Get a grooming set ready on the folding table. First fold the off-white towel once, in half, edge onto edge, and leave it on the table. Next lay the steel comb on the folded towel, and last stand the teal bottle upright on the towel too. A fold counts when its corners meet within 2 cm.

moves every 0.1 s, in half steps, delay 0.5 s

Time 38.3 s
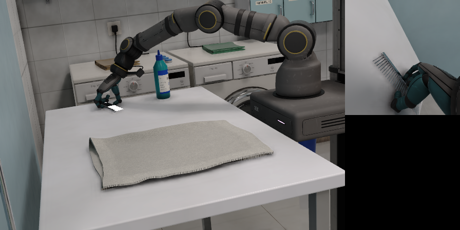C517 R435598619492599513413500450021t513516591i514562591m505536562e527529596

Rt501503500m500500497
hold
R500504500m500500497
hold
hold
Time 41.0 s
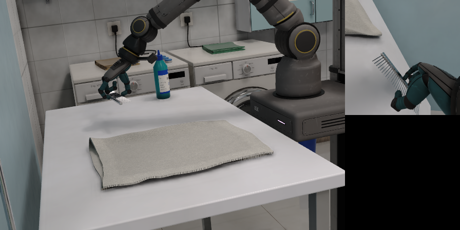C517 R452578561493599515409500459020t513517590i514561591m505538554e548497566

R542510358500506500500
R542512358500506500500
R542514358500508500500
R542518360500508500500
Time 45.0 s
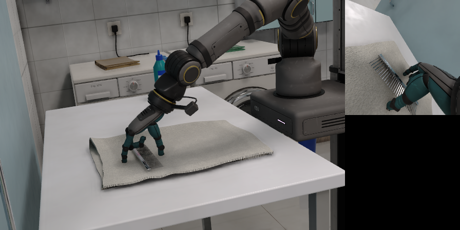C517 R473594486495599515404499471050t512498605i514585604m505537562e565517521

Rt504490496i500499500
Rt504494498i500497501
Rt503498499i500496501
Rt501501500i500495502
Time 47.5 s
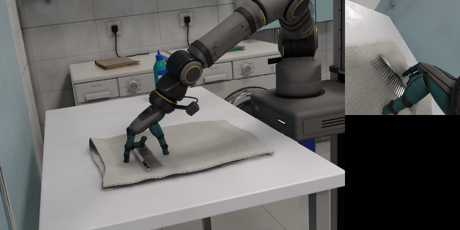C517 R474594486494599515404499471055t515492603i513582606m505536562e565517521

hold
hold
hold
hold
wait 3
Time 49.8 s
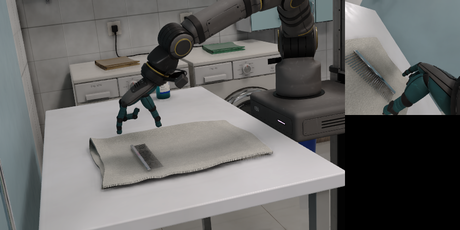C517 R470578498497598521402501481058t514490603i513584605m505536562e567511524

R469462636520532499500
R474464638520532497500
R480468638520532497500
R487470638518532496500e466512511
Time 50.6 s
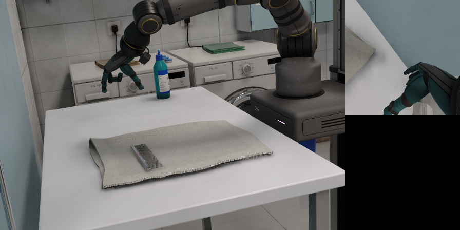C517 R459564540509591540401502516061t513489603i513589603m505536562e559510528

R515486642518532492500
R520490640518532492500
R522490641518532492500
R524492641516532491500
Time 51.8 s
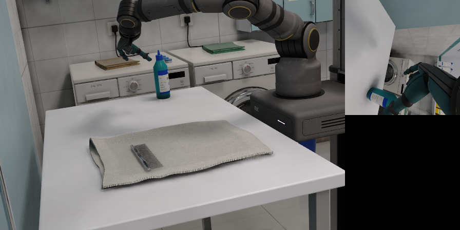C517 R466557608544574551423501564061t513489603i513589603m505536562e541516540

R507510509
hold
hold
hold
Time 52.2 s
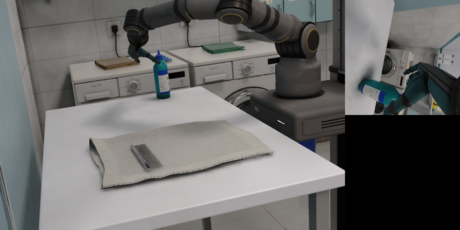C517 R474564624549571550429500570061t513489603i513589603m505536562e537519542

R500500500
hold
hold
hold
hold
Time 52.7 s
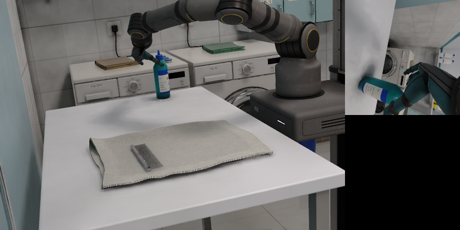C517 R475565625549571550429500570061t513489603i513589603m505536562e537519542

Ri501500500m500500502
Ri502500500m499502515
Ri504500500m499514532
Ri504501501m498541539
Rm499550528
hold
Rm500520500
Rm500507499
hold
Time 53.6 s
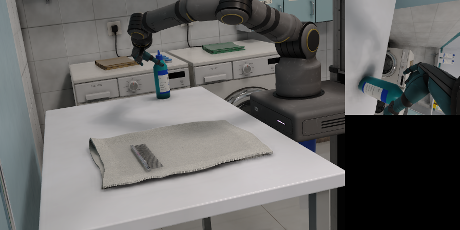C517 R475565625549571550429500570067t513489603i516589604m504549594e537519542

hold
hold
hold
hold
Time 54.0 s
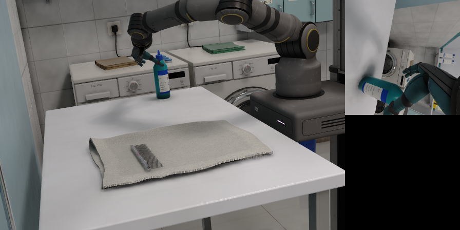C517 R475565625549571550429500570081t513489603i518590604m503588605e537519542

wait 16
R507512509t500508502i500494501m500498500
R517526517t500511502i500492501m500495500
R527538525i500492501
R530542528t500506500i500494500m500495500
R528540528t500504500i500494500m500495500
R523534524t500504500i500495500m500495500
R516522514t500505500i500495500m500495500
R510512508t500505500i500494500m500495500
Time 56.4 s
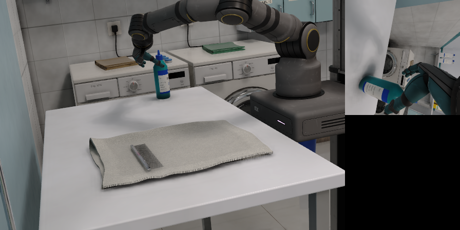C517 R476567626549571550429500570079t513495604i517584605m503587605e537519542

Rt500504500i500495500m500495500
Rt500504500i500495500m500495500
Rt500504500i500495500m500495500
Rt500504500i500495500m500495500
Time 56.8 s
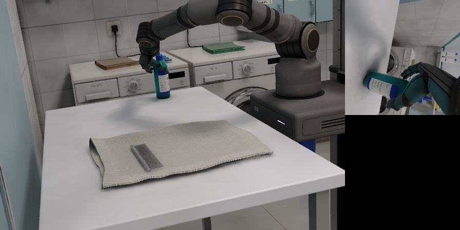C517 R480573630549571550429500570065t513502605i517576605m503581605e536520542

Rt500504500i500501500m500495500
Rt500499500m500495500
Rm500495500
Rm500495500
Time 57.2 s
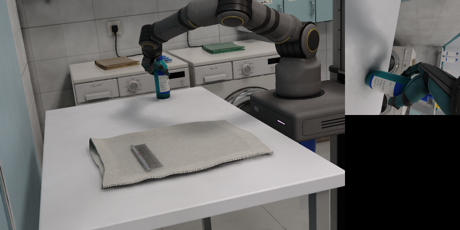C517 R482575631549571550429500570054t513507605i517571605m503575605e536520542

Rt500504500i500497500m500499500
Rt501513499i500492500m500498499
Rt501520497i500488499m500496499
Rt501519497i500489499m500494499
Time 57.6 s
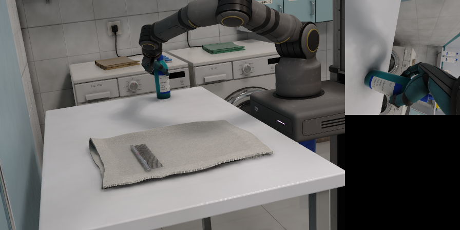C517 R482575631549571550429500570048t513509605i517570605m504569605e536520542

Rt501520497i500487498m500491498
Ri500486498
R498486499
R500466496
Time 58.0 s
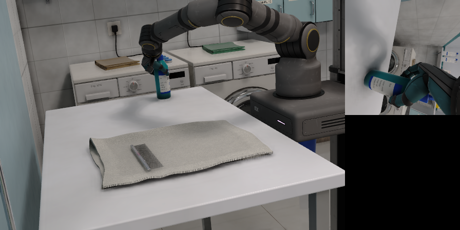C517 R482575631549571550429500570046t513509605i517568605m503568605e536520542

R497440480500496500500
R497422456500490500500
R492424424500482500500
R490440396501474498500
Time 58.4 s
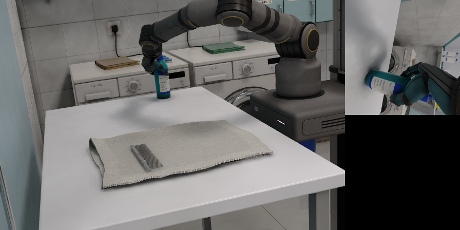C517 R482575631549571550429500570043t513511605i518567605m503567605e536520542

R487460375500468500500
R486476367500466500500
R485484362500464500500
R485488362500464500500
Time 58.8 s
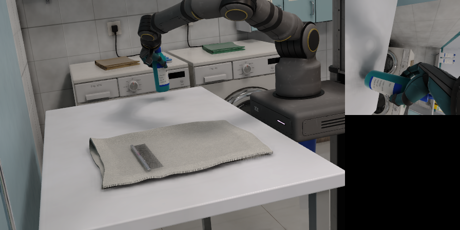C517 R481566627548571552427500568043t513511605i518566605m503566605e539517541

R488490361501462498500e570496462
R492492360500462500500
R499492361500462500500
R505494361500462500500
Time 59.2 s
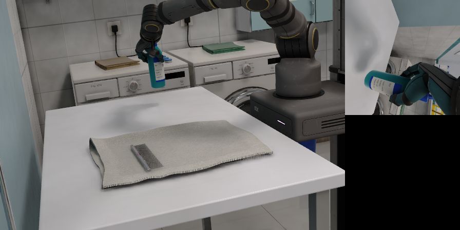C517 R478559605536571560415499552043t513511605i518566605m503566605e554511532

R513494362500462500500
R521496363498462499500
R530498364498462499500
R537498367498462499500
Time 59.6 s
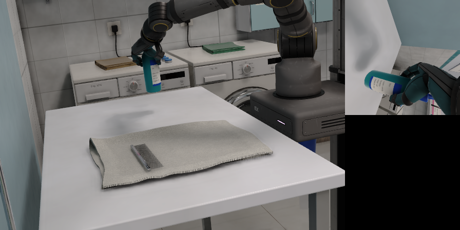C517 R476558583523571567405499533043t513511605i518566605m503566605e566510526

R543500369500462500500
R550502371501462498500
R558504374501464498500
R563506376500464500500
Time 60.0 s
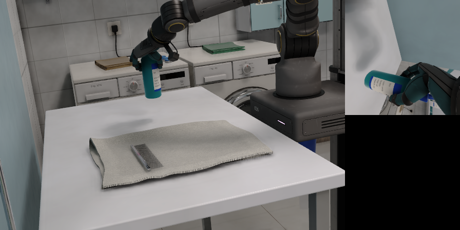C517 R478557563510571570401499514043t513511605i518566605m503566605e575509524

R569506378500464500500
R570506381500464500500
R572506382498464499500
R571508384498464499500e555508512
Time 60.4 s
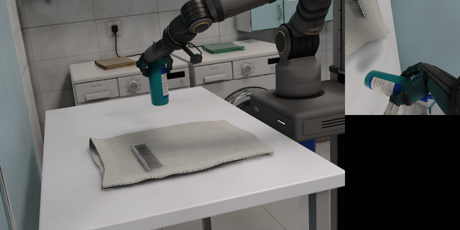C517 R484558541495571571400500493043t513511605i518566605m503566605e588508524

R569514385498466499500
R564526392501468498500t500520496i499488498m501493499
R550542412501476498500
R532558442500484500500
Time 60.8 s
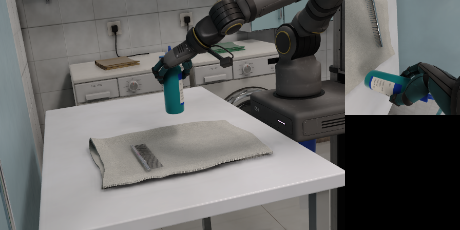C517 R495559521480570568404499473043t513511605i518566605m503566605e599508525

R516562470
R505554487
R501538498
hold
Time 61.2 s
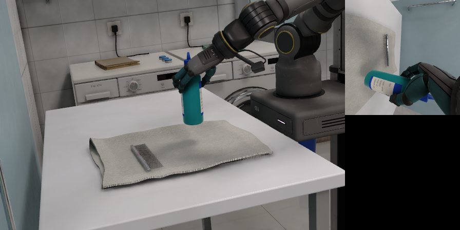C517 R505562502468571563411500455043t513511605i518566605m504566605e608510527

hold
hold
hold
R497500501t500510499i500494499m500496499
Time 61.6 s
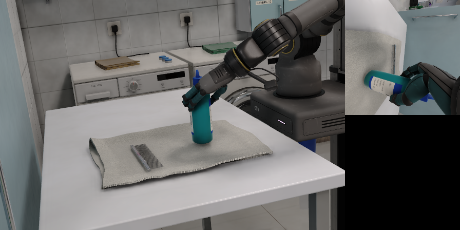C517 R508571497465570562413499451043t513511605i518566605m504567605e610515524

Rt501500500i501500500m500499500
Rt500499500i500501500m500501500
Rt500499500i500502500m500502500
Rt500499500i499502500m500503500
Rt500498500i500503500m500503500
Rt500493500i500508500m500508500
Rt500488500i500512500m500512500
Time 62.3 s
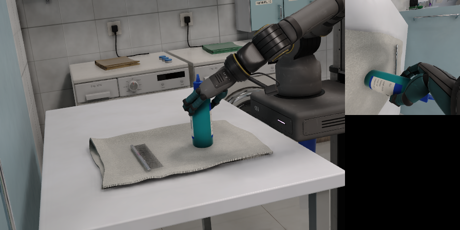C517 R508573497465571561413499451044t513510605i518567605m504567605e610516524

Rt500486500i500513500m500514500
Ri500509500
hold
Rt500499500
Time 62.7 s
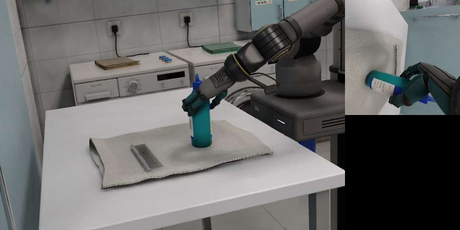C517 R508573497465571561413499451049t513508605i518570605m504570605e610516524

hold
hold
hold
hold
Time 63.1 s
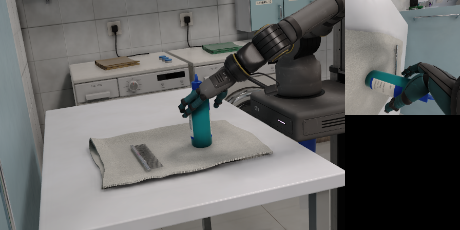C517 R508573497465571561413499451079t513493604i518585605m504585606e610516524

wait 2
R501492496
R508480484
R518462470
R524448458
R530434447
R535420441
R536410439
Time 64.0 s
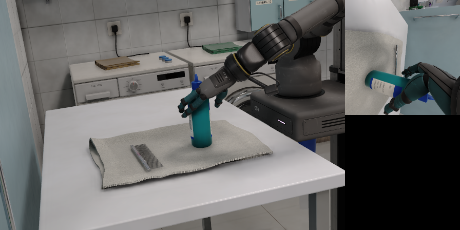C517 R509572496465571561413499451080t513493604i518585605m504585606e610515524

R534406442
R529410451
R524420460
R516434468
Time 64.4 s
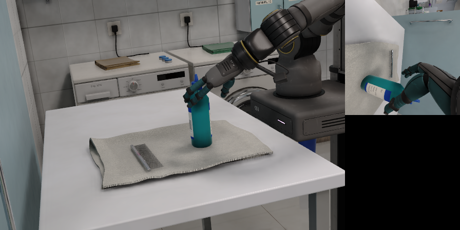C517 R513564489465571561413499451080t513493604i518585605m504585606e610514525

R514448475
R508464484
R504478491
hold
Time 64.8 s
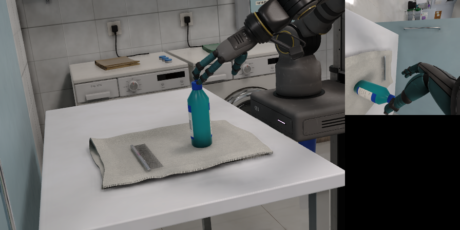C517 R518549480465571561413499451080t513493604i518585605m504585606e608512525

hold
R499500502
hold
hold
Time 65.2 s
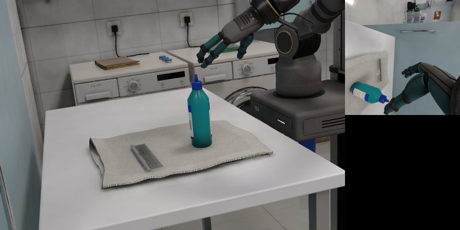C517 R521541475465571561413499451080t513493604i518585605m504585606e605511525

hold
hold
hold
hold
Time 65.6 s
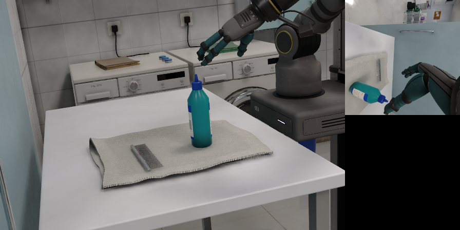C517 R521541475465571561413499451080t513493604i518585605m504585606e605511525

hold
hold
hold
hold
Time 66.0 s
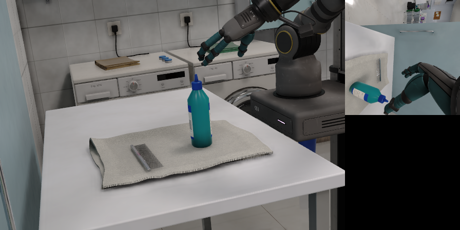C517 R521541475465571561413499451080t513493604i518585605m504585606e605511525

hold
hold
hold
hold
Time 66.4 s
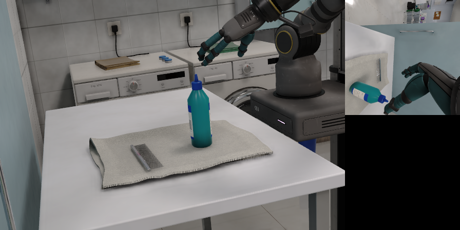C517 R521541475465571561413499451080t513493604i518585605m504585606e605511525

done
